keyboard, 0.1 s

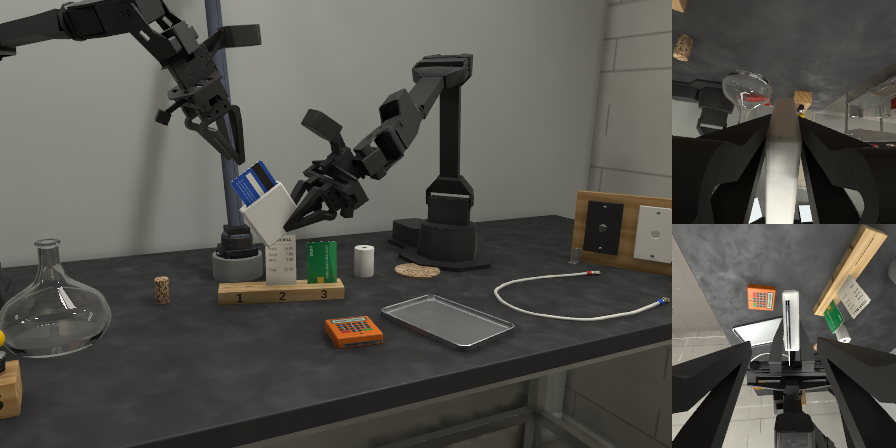R -137 65 730, 46 85 27, -46 -4 89, 47. L -70 170 780, -76 55 -34, 45 6 -89, 17. Camera 344, 0 22 98, 100 -1 0

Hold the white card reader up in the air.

R> d5 f8 w4 i1 x19 L> x10
